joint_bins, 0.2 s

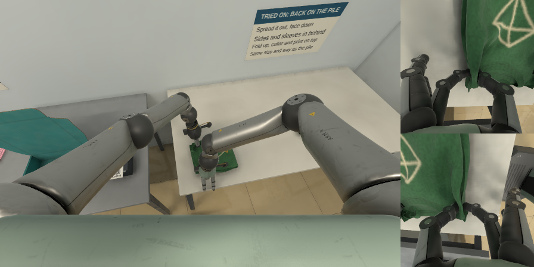R joints 71 9 -125 92 -50 -27 -21, 403 -27 40, 12 2 -99, -97 -20 -12, 1, tips 0 -22 144, 23 83 143, 0 -3 143, -23 78 145. L joints 59 -4 -81 23 -64 -12 121, 581 14 42, -5 -15 -99, -98 -20 8, 2, tips 0 20 144, 23 -78 145, 0 1 144, -23 -87 141. Torso joints 932. Base. Head 0 57. Camera 127 -1 845, 54 0 -84, 0 -100 0

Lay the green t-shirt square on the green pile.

132 130 130 135 122 128 133 0 128 128 128 128 128 128 128 128 128 128 128 128 129 135 136 145 121 118 135 0 128 128 128 128 128 128 128 128 128 128 128 128 127 128 128 128 128 128
